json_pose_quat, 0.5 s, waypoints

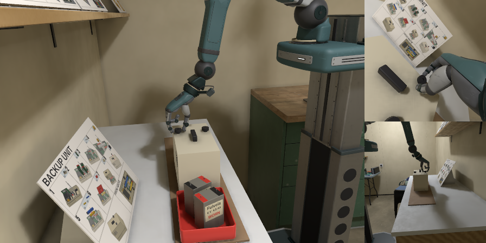R 584 18 187, 0 0 -100, 100 0 0, 16, tips 15 25 124, 15 69 125, 6 44 73. Camera 785 1007 587, -20 -92 -35, -97 23 -5
{"arm": {"position": [0.584, 0.018, 0.187], "rotation": [0.001, 0.706, 0.709, 0.002], "gripper": 0.016, "thumb": [0.015, 0.025, 0.124], "index": [0.015, 0.069, 0.125], "middle": [0.006, 0.044, 0.073]}}

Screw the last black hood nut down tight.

{"arm": {"position": [0.584, 0.017, 0.185], "rotation": [0.011, 0.693, 0.721, -0.006], "middle": [0.006, 0.043, 0.074]}}
